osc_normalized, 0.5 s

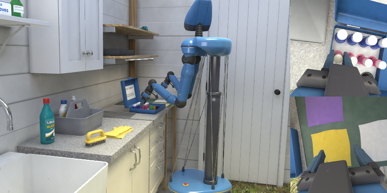R 449 -465 112, 44 0 -90, 0 -100 0, 94. L 505 85 72, 44 -2 -90, -5 -100 0, 30. Base. Camera -253 2765 538, 26 -96 -14, -96 -26 1

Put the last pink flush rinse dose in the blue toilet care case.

[0.000, 0.000, 0.000, 0.000, 0.000, 0.000, -1.00, 0.000, -0.003, -0.076, 0.000, 0.000, 0.000, 0.50, 0.000, 0.000, 0.000]
